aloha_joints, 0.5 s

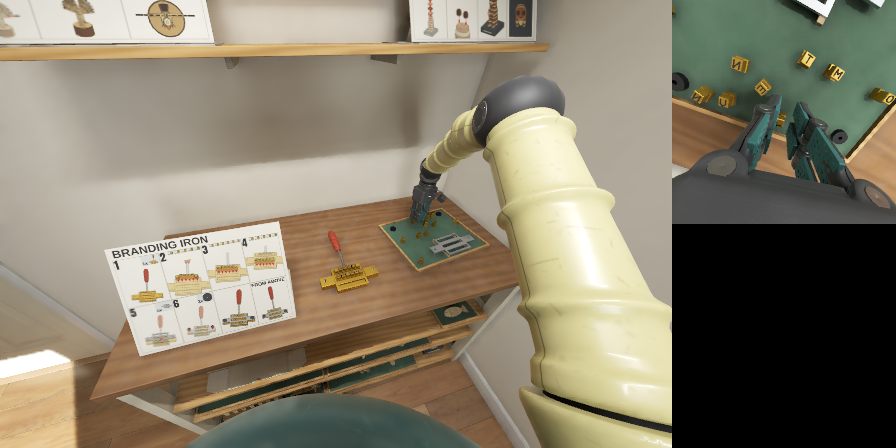R joints 118 3 -4 67 3 -51 141, 941 -296 61, 0 0 -100, -54 84 0, 19. Torso joints 655. Base. Camera 136 5 664, 77 6 -64, 7 -100 0
[2.061, 0.057, -0.070, 1.167, 0.046, -0.891, 2.464, 0.17, 0.655, 0.000, 0.000, 0.000]

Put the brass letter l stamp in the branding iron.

[2.044, 0.059, -0.071, 1.160, 0.048, -0.882, 2.461, 0.17, 0.655, 0.000, 0.000, 0.000]
